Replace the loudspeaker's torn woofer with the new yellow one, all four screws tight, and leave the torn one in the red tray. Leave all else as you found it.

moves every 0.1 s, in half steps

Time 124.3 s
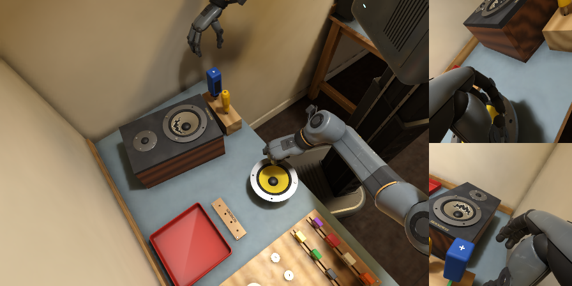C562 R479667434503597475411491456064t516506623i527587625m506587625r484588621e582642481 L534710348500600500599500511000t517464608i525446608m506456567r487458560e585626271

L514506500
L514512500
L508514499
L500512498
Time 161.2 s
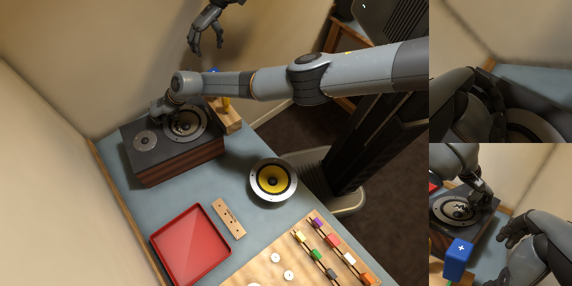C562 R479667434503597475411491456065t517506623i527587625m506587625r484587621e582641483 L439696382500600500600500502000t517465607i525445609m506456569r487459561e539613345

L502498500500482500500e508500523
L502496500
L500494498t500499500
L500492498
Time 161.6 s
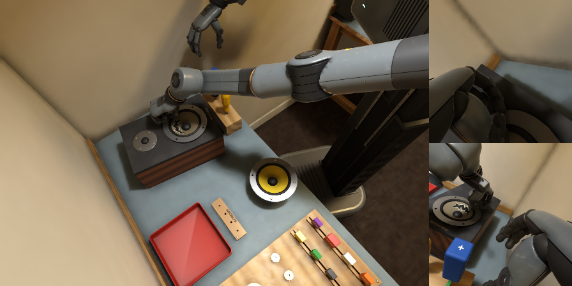C562 R479667434503597475411491456065t517506623i527587625m506587625r484587621e582641483 L439695382501600500600499507000t517464607i525445609m506456569r487459561e539612346

L502490500
L502488500
L500492500t500499500
Lt500498500
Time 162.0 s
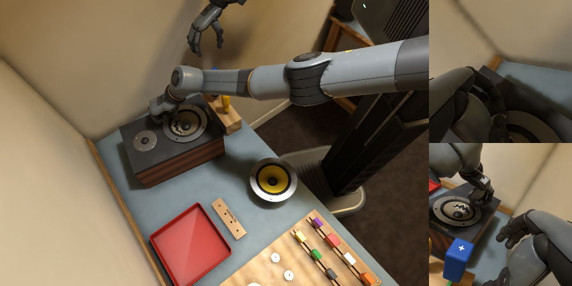C562 R479667434503597475411491456065t517506623i527587625m506587625r484587621e582641483 L440694382500600500600500507000t517464607i525446609m506456569r487459561e537609342

Li500502499
hold
hold
L500496500
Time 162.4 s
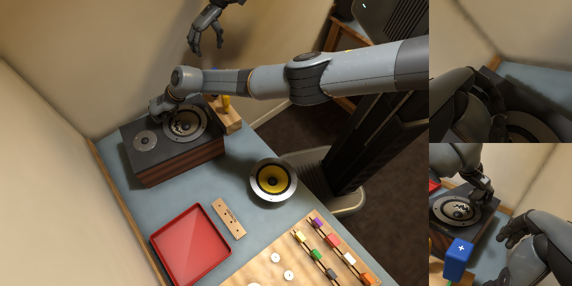C562 R479667434503597475411491456065t517506623i527587625m506587625r484587621e582641483 L440694382501600500600499507000t517464607i525445609m506456569r487459561e537609342

L500492500
L500486500
L500482500
L500474498
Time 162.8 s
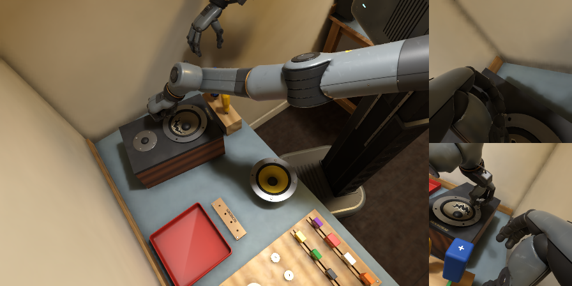C562 R479667434503597475411491456065t517506623i527587625m506587625r484587621e582641483 L440690382500600500600500507000t517464607i525446609m506456569r487459561e535607339

L504468497i500503499
L524472484
L548480470t501498499
L569490454500500500500i500502499
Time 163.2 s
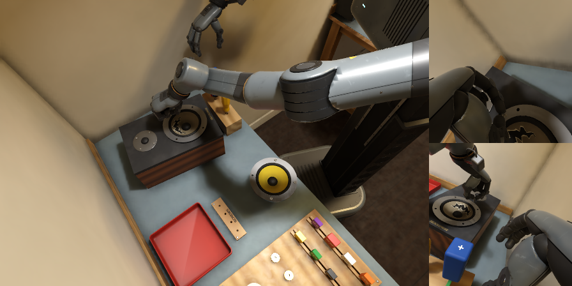C562 R479667434503597475411491456065t517506623i527587625m506587625r484587621e582641483 L445685379500600500600500507000t517464608i524447609m506456569r487459561e532599325

L584496445t501497499
L591500440500500500500m500500499
L591502442t501496498i500503498r500500499e523474407
L590504442m500500498e527476418
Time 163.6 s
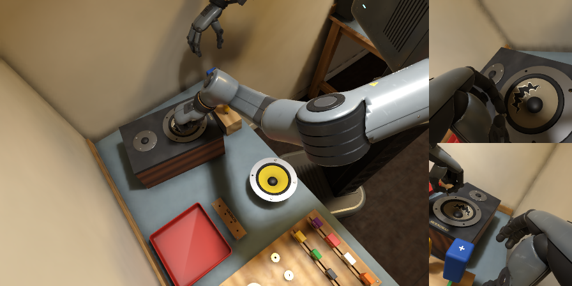C562 R479667434503597475411491456065t517506623i527587625m506587625r484587621e582641483 L466685365499600500600501508000t517464608i525447609m506456568r487459561e535592303

L590506442e534486423
L588520442e537498431
L588532442e538506439
L584538445e541514444
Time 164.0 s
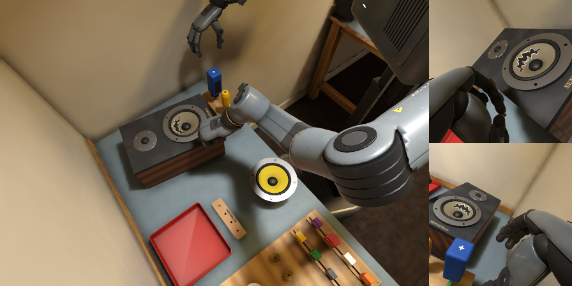C562 R479667434503597475411491456065t517506623i527587625m506587625r484587621e582641483 L485689352500600500600500508000t516464608i525447609m506456567r487459560e543591287

L582542445e544516448
L582544445e545516452
L582544447e547520455
L580542448e550522459
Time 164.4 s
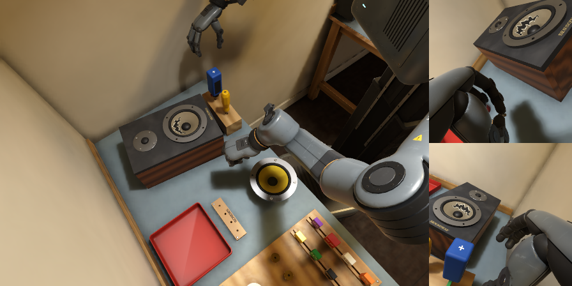C562 R479667434503597475411491456065t517506623i527587625m506587625r484587621e582641483 L503698340500600500600500508000t516464608i525447609m506456567r487459560e553595276

L576544448e549518463
L555544464e531520480
L533544480
L513536492
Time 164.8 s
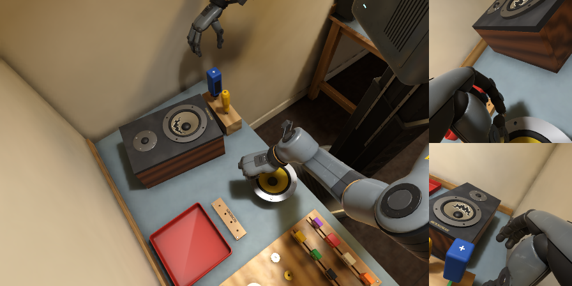C562 R479667434503597475411491456065t517506623i527587625m506587625r484587621e582641483 L513708333500600500600500508000t516464608i525447609m506456567r487459560e560600271

L502524500
L498512500
hold
hold
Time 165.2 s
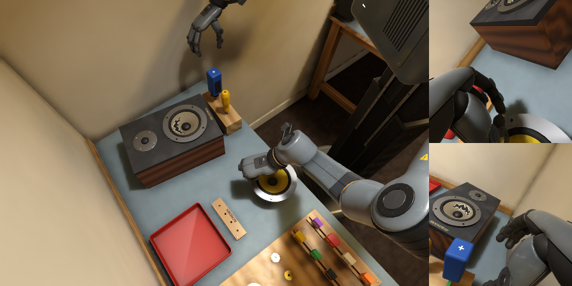C562 R479667434503597475411491456065t517506623i527587625m506587625r484587621e582641483 L513710333500600500600500508000t516464608i525447609m506456567r487459560e561602271

L502500500
hold
L507502503
L513506504
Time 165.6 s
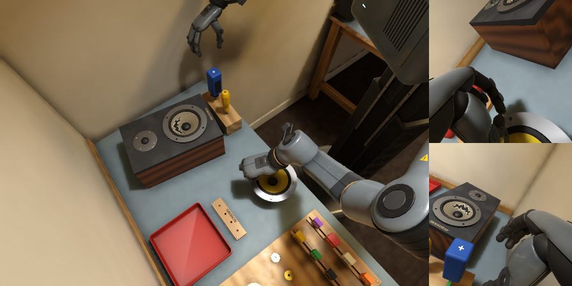C562 R479667434503597475411491456065t517506623i527587625m506587625r484587621e582641483 L514710334500600500600500508000t516464608i525447609m506456567r487459560e561602271

L511510504
L507512503
L500512500
L496512499
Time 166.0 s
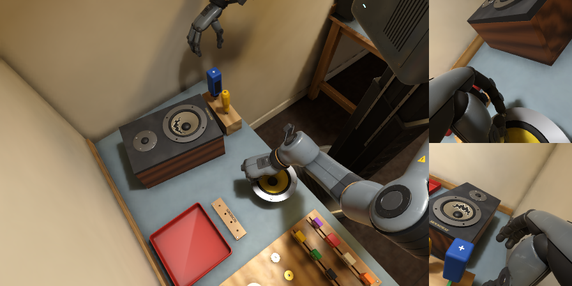C562 R479667434503597475411491456065t517506623i527587625m506587625r484587621e582641483 L515713334500600500600500508000t516464608i525447609m506456567r487459560e561604272

L490510500
L488508500
L492506501e491500508
L496506501t501498500i500502499r500500499
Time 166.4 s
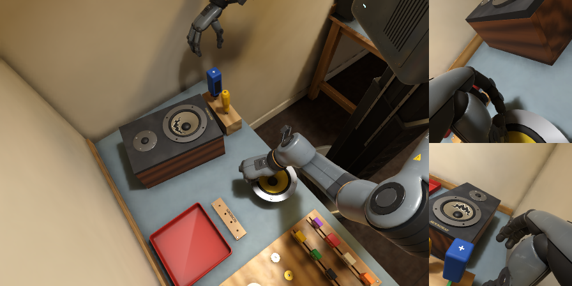C562 R479667434503597475411491456065t517506623i527587625m506587625r484587621e582641483 L513715334500600500600500508000t517463607i525446610m506456567r487459560e560605273

L498504498t500499500i500501499r500500499
Lt500501501i500499500r500500501
L500500500t500504500i501495500m500500501
Lt500509500i501490500m500500504r500501504
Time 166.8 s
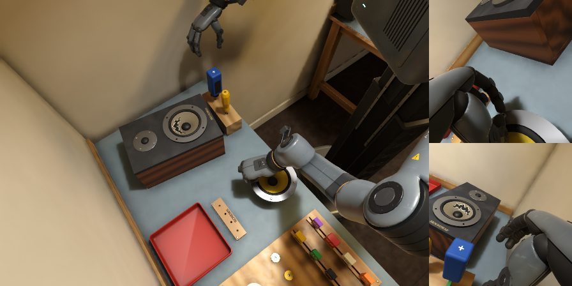C562 R479667434503597475411491456065t517506623i527587625m506587625r484587621e582640483 L513715334500600500600500508000t517464607i525444609m506456567r487459561e560606273

Lt501507500i501492500m500500506r500501505
Lm500500506
Lt500501501r500500503
Lm500500502
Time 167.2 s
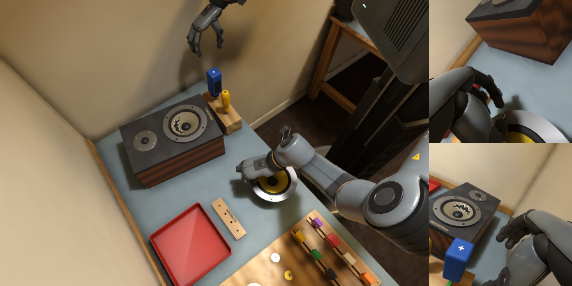C562 R479667434503597475411491456065t517506623i527587625m506587625r484587621e582640483 L513715334500600500600500508007t517470607i525438609m506456574r487460566e560606274

L500494500r500500501
L500486500m500500501
L500476500
L500464500
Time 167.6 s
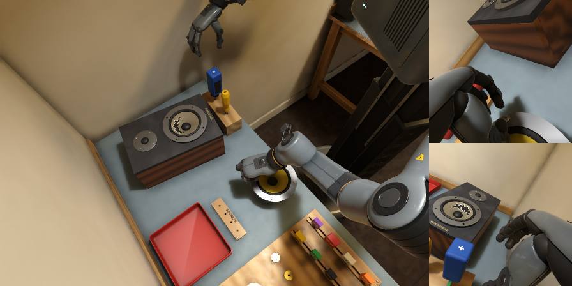C562 R479667434503597475411491456065t517506623i527587625m506587625r484587621e582640483 L513711334500600500600500508006t517470608i525438609m506456575r487460566e560604273

L500442500e500458486
L500422500e503444481
L502414500e510440478
L500412500e513438480
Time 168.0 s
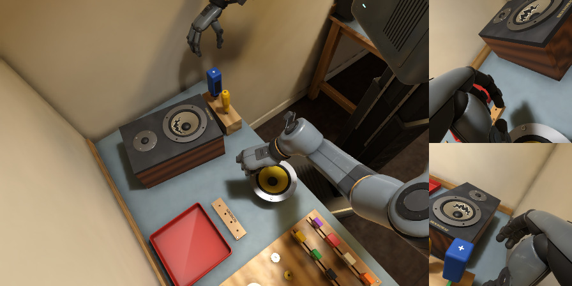C562 R479667434503597475411491456065t517506623i527587625m506587625r484587621e582641483 L513694334500600500600500508006t517470608i525438609m506456575r487460566e561593268

L500430500
L500450502
L500474500
hold
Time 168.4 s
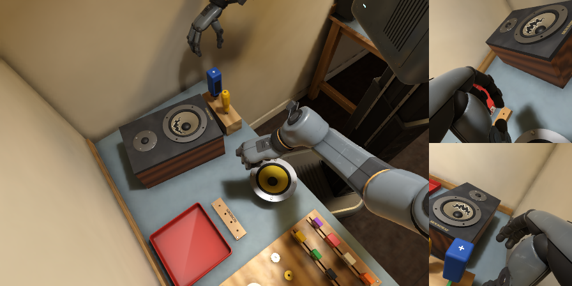C562 R479667434503597475411491456065t517506623i527587625m506587625r484587621e582641483 L513685334500600500600500508006t517470608i525438609m506456575r487460566e564585266

hold
hold
Lt504498501i500496502m500500501
Lt524487502i502481509m500500515r500501507
Lt542469496i505448506m500471544r500492533
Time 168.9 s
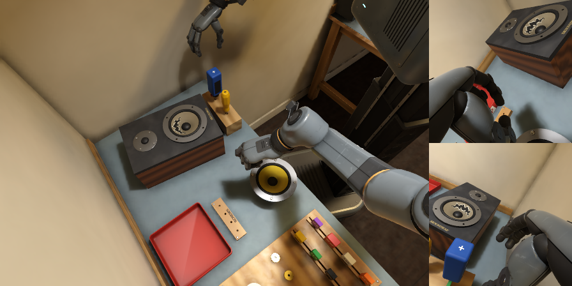C562 R479667434503597475411491456065t517506623i527587625m506587625r484587621e582641483 L513685334500600500600500508006t530465610i526427615m506457583r487461570e564585266

Lt545453482i507430489m500419543r497451552
Lt526444469m500398516r492407533
Lt500452468m500420488r492407503
Li501490492
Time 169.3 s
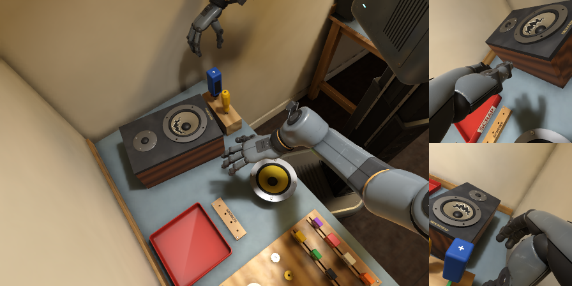C562 R479667434503597475411491456065t517506623i527587625m506587625r484587621e582641483 L513685334500600500600500508028t567405579i533363602m506357611r480370610e564585266

Lt490488492i500498498m500492493
Lt495501504i499506506m500518511r501505503
Lt494511513i498514512m500574514r505553518
Lt486518517i497524517m500603479r508594493
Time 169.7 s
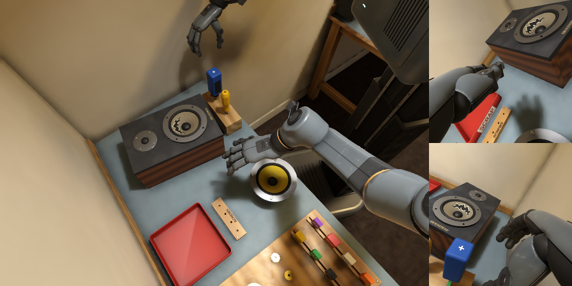C562 R479667434503597475411491456065t517506623i527587625m506587625r484587621e582641483 L513685334500600500600500508013t558402580i532367606m506377621r480374612e564585266

Lt478520514i498519512m500583445r507590455
Lt482514508r504552443
Lt489508503i499507504r500513462
Lt496504502i499505503m500500491
